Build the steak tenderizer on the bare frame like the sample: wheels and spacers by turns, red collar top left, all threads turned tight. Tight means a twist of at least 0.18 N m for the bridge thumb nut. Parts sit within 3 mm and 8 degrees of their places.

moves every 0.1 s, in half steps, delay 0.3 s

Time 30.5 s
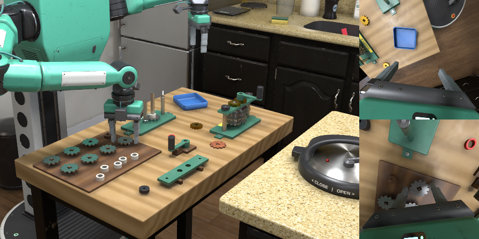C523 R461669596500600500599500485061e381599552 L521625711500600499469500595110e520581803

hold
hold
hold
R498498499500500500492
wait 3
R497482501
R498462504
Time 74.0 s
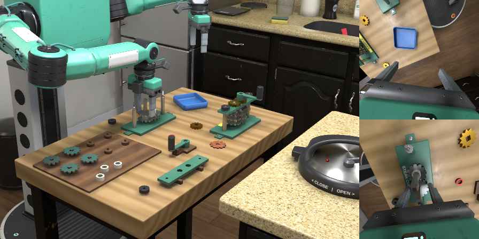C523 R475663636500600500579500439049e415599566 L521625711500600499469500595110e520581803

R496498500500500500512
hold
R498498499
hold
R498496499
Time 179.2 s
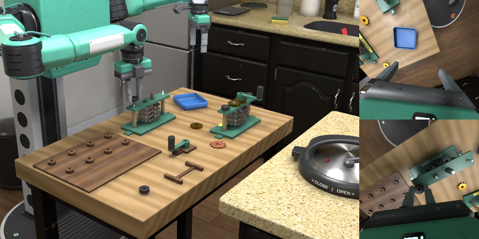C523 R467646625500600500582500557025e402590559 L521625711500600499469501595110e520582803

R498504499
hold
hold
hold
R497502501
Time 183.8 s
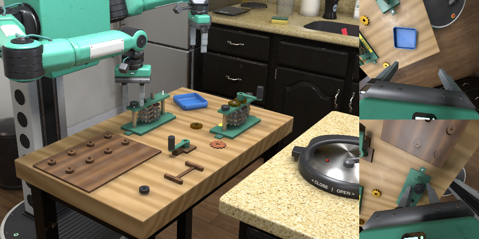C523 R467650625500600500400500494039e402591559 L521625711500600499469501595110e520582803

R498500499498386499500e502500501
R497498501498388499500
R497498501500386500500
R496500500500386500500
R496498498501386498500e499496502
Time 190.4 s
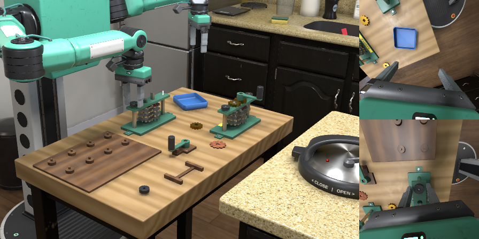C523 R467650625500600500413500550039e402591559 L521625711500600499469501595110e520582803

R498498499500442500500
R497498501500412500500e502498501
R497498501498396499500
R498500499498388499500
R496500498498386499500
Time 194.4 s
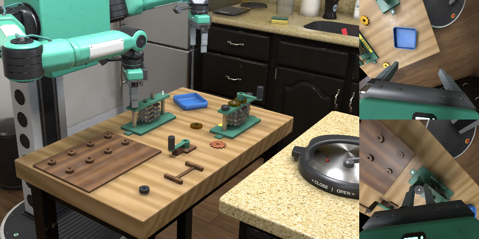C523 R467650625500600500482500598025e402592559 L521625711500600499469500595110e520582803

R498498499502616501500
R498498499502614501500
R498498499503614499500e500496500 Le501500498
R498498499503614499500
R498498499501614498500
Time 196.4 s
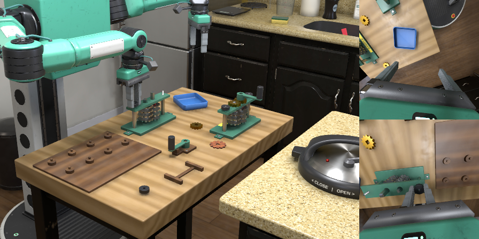C523 R467650625500600499436500423025e402592559 L521625711500600499469501595110e520583803

R497496501503612499500
R497496501503598499500e498498499 Le502502496
R497496501503578499500
R497496501503544499500
R497496501501516498500
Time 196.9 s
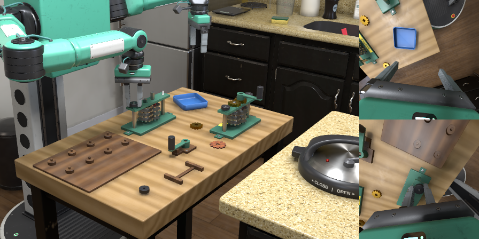C523 R467650625500600499401500515025e402592559 L521625711500600499469500595110e520582803

hold
hold
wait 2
R497496501500500500514
hold
hold
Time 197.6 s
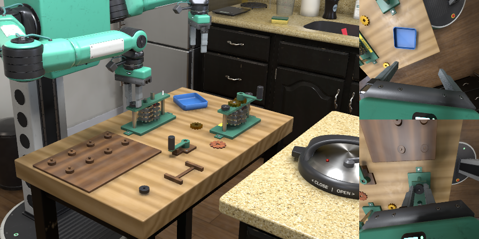C523 R467650625500600500413500550025e402591559 L521625711500600499469500595110e520582803

hold
R496500498501484498500
R496500498500456500500
R498500499500428500500
R497498501500404500500
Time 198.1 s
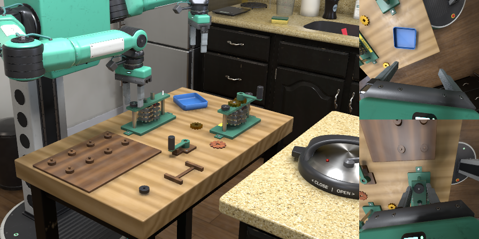C523 R467650625500600500413500549039e402591559 L521625711500600499469501595110e520582803

R497498501498392499500
R498498499498386499500e502498501
R498498499500386500500
R498498499500386500500
R496500500498386499500e500496500
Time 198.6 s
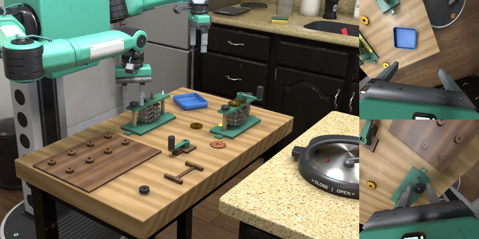C523 R467650625500600500404500474039e402592559 L521625711500600499469501595110e520582803

R497498501499386497500
R497498501500384500500
R496498498500386500500
R496500498500386500500
R498498499498388499500e502498501
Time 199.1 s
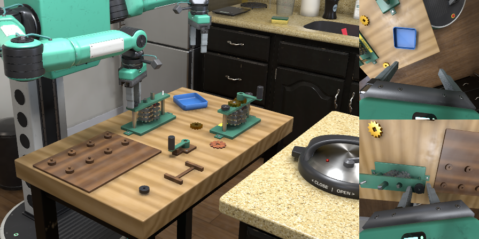C523 R467650625500600500474500404039e402591559 L521625711500600499469501595110e520582803

R497498501498386499500
R497498501500384500500
R496500498500386500500
R498498499500388500500e500496500
R498498499498386499500
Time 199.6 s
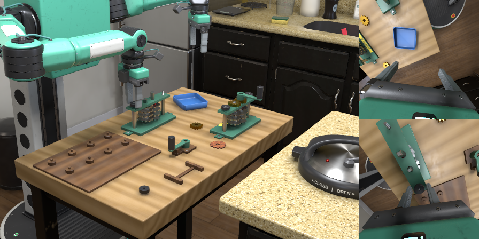C523 R467650625500600500570500429039e402591559 L521625711500600499469501595110e520582803

R498498499498386499500
R497498501500386500500
R496500500500386500500
R496498498500386500500e500500500
R498498499498386499500
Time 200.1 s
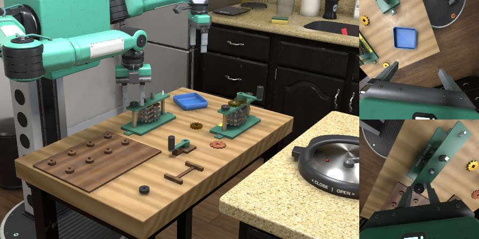C523 R467650625500600500597500524039e402591559 L521625711500600499469501595110e520582803

R497498501498386499500
R497500501500386500500
R498498499500394500500e500500500
R498498499500412500500
R496498500498440499500
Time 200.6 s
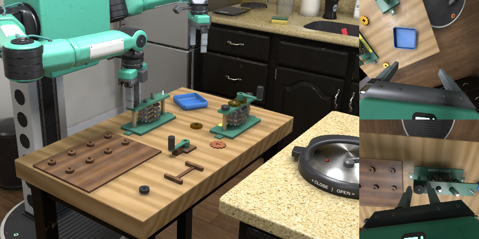C523 R467650625500600500529500596039e402592559 L521625711500600499469500595110e520582803

R497500501498470499500
R498500499
hold
R496498498500502500481
hold
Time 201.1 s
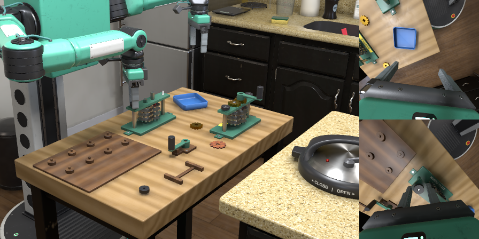C523 R467650625500600500473500596039e402592559 L521625711500600499469500595110e520581803

hold
hold
R497498501501514498500
R497498501501540498493
R497498501502570501504e500496500
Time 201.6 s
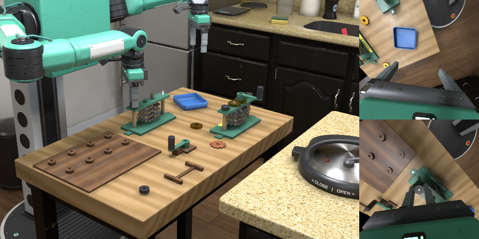C523 R467650625500600500474500596025e402592559 L521625711500600499469501595110e520581803

R497498501502592501500
R498498499503602499500
R498498499503608499500
R498498499503608499500
R498498499503608499500e498500499
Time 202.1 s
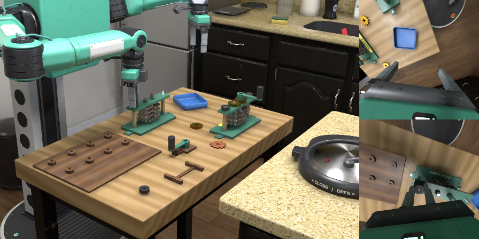C523 R467650625500600499528501596025e402591559 L521625711500600499469501595110e520582803

R498498499503608499500
R498498499503608499500
R498498499503608499500
R498498499501608498500e498498499
R498498499501608498500
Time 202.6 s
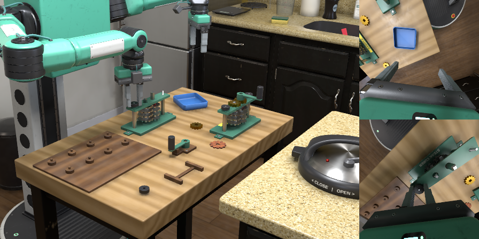C523 R467650625499600500595501530025e402591559 L521625711500600499469501595110e520581803

R498498499501608498500
R496498498501610498500
R496498498503608499500e496498498
R496498500503608499500
R496498500500608500500
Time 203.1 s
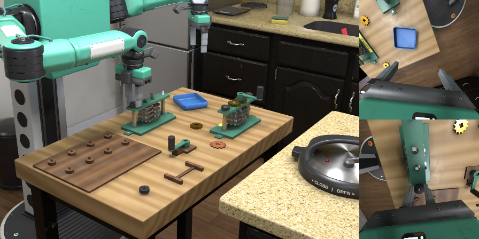C523 R467650625500600500578500438025e402592559 L521625711500600499469501595110e520582803

R496496500500608500500
R496496500502608501500e500498500
R496496500502608501500 Le502502494
R496496500502608501500
R497496501500602500500
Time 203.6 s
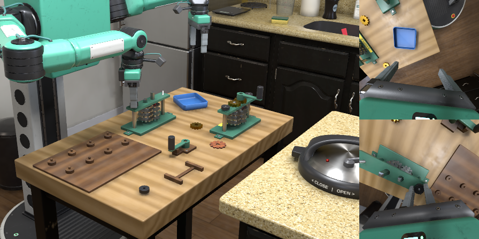C523 R467650625500600500491500400025e402592559 L521625711500600499469500595110e520582803

R498498499501588498490e498494499
R498498499501562498490
R498498499500530500490
R498498499500510500490
hold
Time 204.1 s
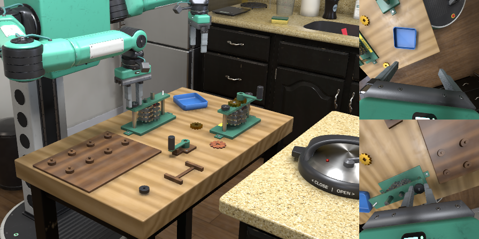C523 R467650625500600500419500441027e402591559 L521625711500600499469501595110e520582803

hold
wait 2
R497498501500524500500
R497498501502550501500
R497498501502574501500
R498498499501586498500
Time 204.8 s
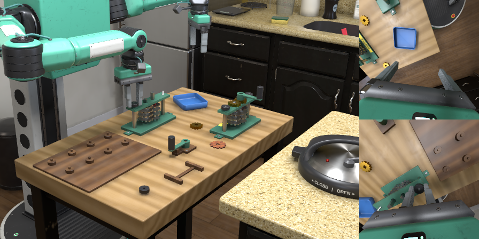C523 R467650625500600500414500449026e402591559 L521625711500600499469501595110e520582803

R498498499501582498500
R497498501500568500500
R497498501500542500490
R498498499500518500490
R496498498500506500490
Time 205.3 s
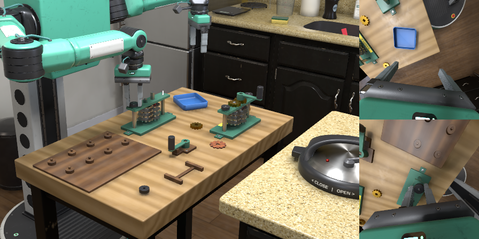C523 R467650625500600500401500510027e402592559 L521625711500600499469501595110e520582803

hold
hold
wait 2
R496498498500500500512
hold
hold
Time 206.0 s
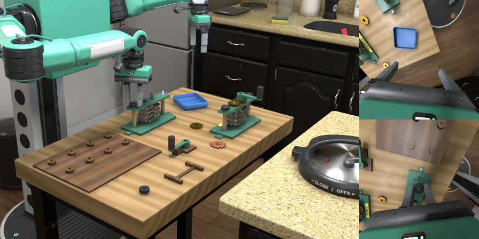C523 R467650625500600500403500523027e402592559 L521625711500600499469501595110e520582803

hold
R497498501501488498500
R497498501501464498500
R498500499500440500500e500494500
R498500499500420500500
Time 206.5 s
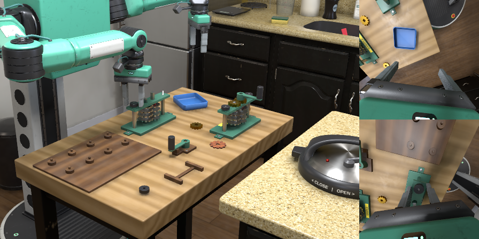C523 R467650625500600500403500523039e402592559 L521625711500600499469501595110e520582803

R497498501498416499500
R497498501498426499500
R498498499500450500500
R496500498500476500500
hold
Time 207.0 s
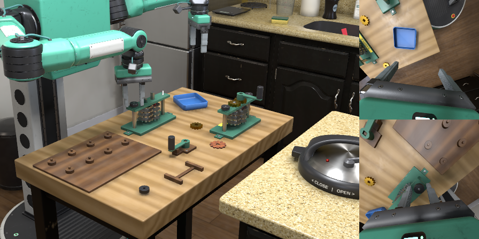C523 R467650625500600500405500468039e402591559 L521625711500600499469501595110e520583803

hold
R497498501500502500481
hold
R498498499500500500500
hold
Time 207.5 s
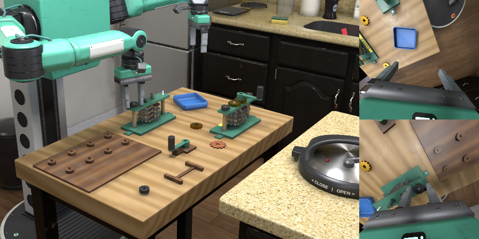C523 R467650625500600500415500447039e402591559 L521625711500600499469501595110e520583803

R498498499500512500500
R498498499500536500490
R497498501500564500500
R497498501501584498500
R497498501501586498500e500496500
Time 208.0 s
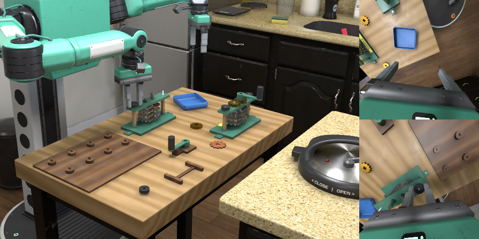C523 R467650625500600500412500452027e402591559 L521625711500600499469501595110e520583803

R498498499502574501500
R496498498502556501500
hold
hold
hold
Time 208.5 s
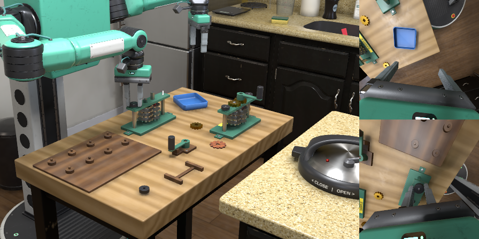C523 R467650625500600500401500516027e402591559 L521625711500600499469501595110e520582803

R498498499500504500511
hold
hold
hold
R496498500500484500500
R496498500498458499500
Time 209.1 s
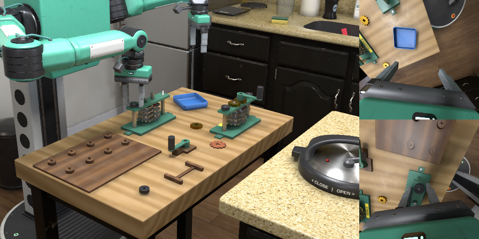C523 R467650625500600500403500523038e402591559 L521625711500600499469501595110e520582803

R497498501498430499500
R498500499500408500500
R498500499500396500500e500502500
R498498499501392498500
R497498501499394497500
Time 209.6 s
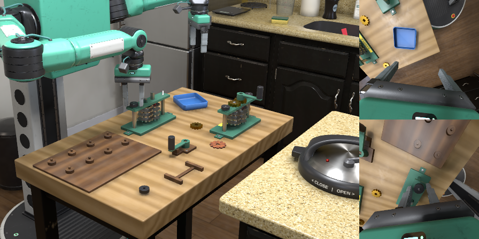C523 R467650625500600500400500496038e402591559 L521625711500600499469501595110e520582803

R496498500498392499500
R496498500498390499500e500498500
R498498499500390500500
R498498499500394500500
R498500499498392499500
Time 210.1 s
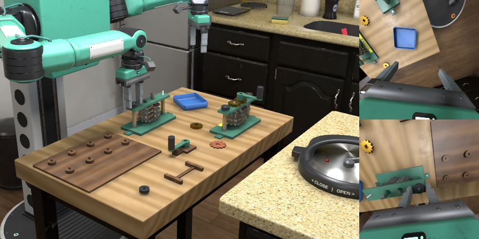C523 R467650625500600500446500416038e402592559 L521625711500600499469500595110e520582803

R498500499498400499500e502496501
R497498501500414500500 Le503504493
R497490501500444500500
R496476498500474500500
R498464488500488500500
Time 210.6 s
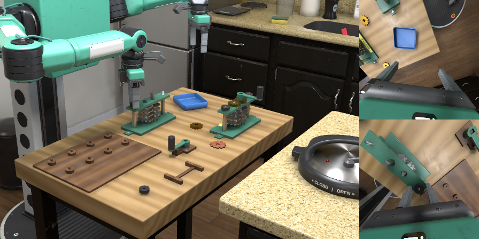C523 R467650625500600500539500408038e402591559 L521625711500600499469500595110e520581803

R501464472500488500500
R505470448500480500500
R507480421500472500500
R510490404500466500500
R512496401500462500500
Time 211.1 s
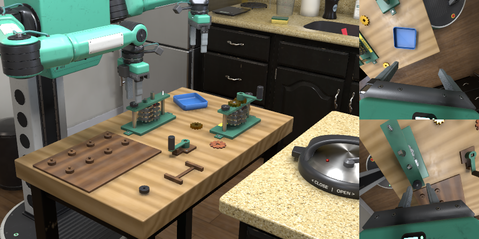C523 R467644623500600500565500424038e400589558 L521625711500600499469501595110e520582803

R512500401498460499500e463498489
R512504399498460499500
R512506399498460499500
R512510401500460500500
R512512401498460499500
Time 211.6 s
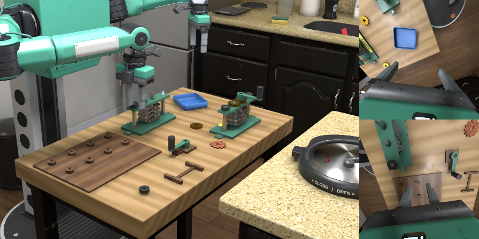C523 R470642599499600500585501447038e389588554 L521625711500600499469500595110e520582803

R512514401499460497500
R512516399498460499500
R513518401498460499500
R513520401498460499500
R514522400500460500500
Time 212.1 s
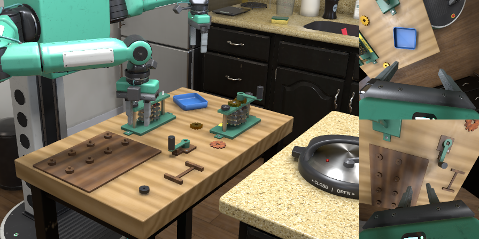C523 R474645572500600500598500481038e383591553 L521625711500600499469501595110e520582803

R512524401500460500500
R512530401498460499500
R512536410498464499500
R511542427498470499500
R506540450498480499500
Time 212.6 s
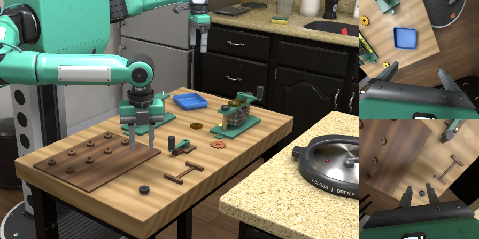C523 R478651546500600501599500517038e385594553 L521625711500600499469501595110e520582803

R503530477498490499500
R500518494
R499512502
hold
hold
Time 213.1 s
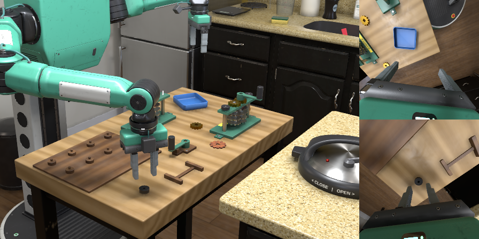C523 R480661529500600501592500539038e391598555 L521625711500600499469500595110e520582803

R497498501
R497498501
hold
hold
hold
R499498502
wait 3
R496508505
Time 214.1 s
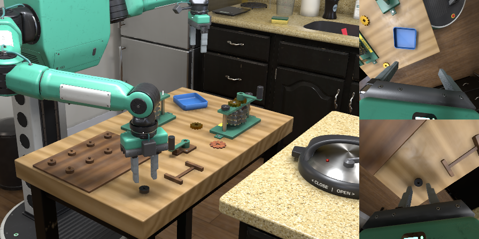C523 R480663529500600500592500539038e391599555 L521625711500600499469500595110e520582803

R493520506500502500500
R494532504
R497534501
R497530501
R497520501
hold
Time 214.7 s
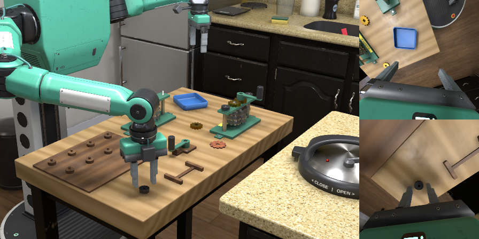C523 R480668529500600500593500538038e391601555 L521625711500600499469500595110e520582803

hold
R499498502501500498482
hold
hold
hold
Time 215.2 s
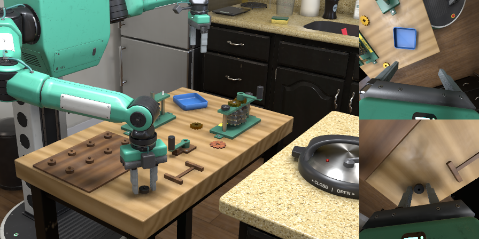C523 R480672529500600500593500538038e391603555 L521625711500600499469500595110e520582803

hold
R498498499500500500493
R498498499500500500504
R497498501
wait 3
R497484501
R498470506
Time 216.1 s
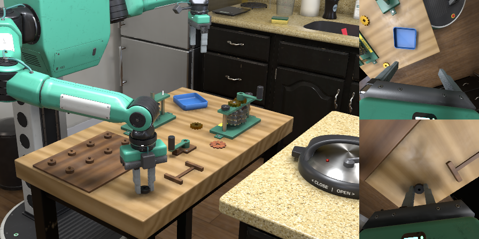C523 R480672529500600501593500538025e391603555 L521625711500600499469500595110e520582803

R499458523e503476497
R501454544500498500500
R505450571498496499500
R505454591500496500500
R507456603500494500500
R506460604502494501500
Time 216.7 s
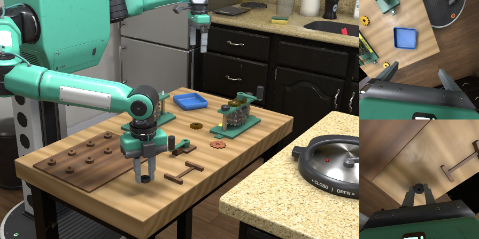C523 R480664534500600500592500538025e389599554 L521625711500600499469500595110e520582803

R505464606502494501500
R505468606502494501500
R506468609500494500500
R507468607500496500500
R507472607500496500500
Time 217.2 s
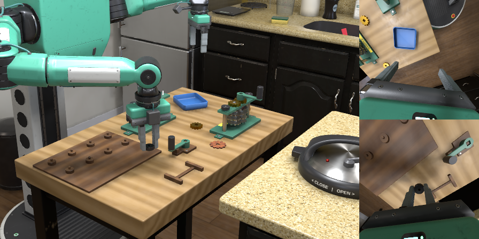C523 R482654560500600500590500543025e389595554 L521625711500600499469500595110e520582803

R506474609502494501500
R506474609502494501500e546484519
R505474606500494500500 Le502500494
R506476609500494500500e555484525
R506476609503494499500
